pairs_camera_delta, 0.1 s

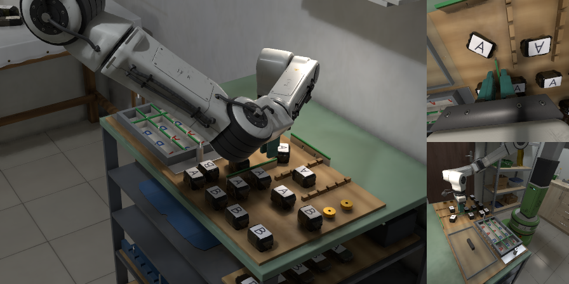R 136 19 1520, -1 86 52, 54 44 -72, 16. Base. Camera 871, 1 -86 -52

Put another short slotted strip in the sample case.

position x=+0 y=+5 z=+3 | base forward=+0 left=+0 turn_left=+0.0
